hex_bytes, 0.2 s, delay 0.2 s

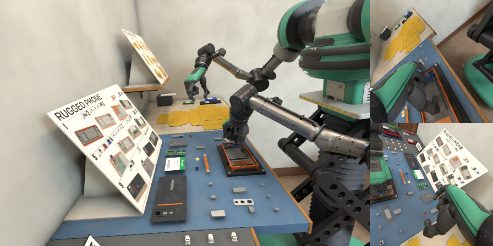R 49 182 827, 11 99 -11, -74 1 -67, 36, tips 15 12 111, 15 82 113, 6 43 74, -10 41 66, -21 39 60. L 169 326 637, 0 100 -8, 0 -8 -100, 36, tips 15 -12 112, 15 -82 113, 6 -44 74, -10 -40 66, -22 -39 59. Base. Camera 349, -3 32 95, 100 8 0

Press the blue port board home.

8008008008008008009F28008008008008008008008008008008008008008008008017FD834800800800A01800800800800800800800800800800800800800800800800800800
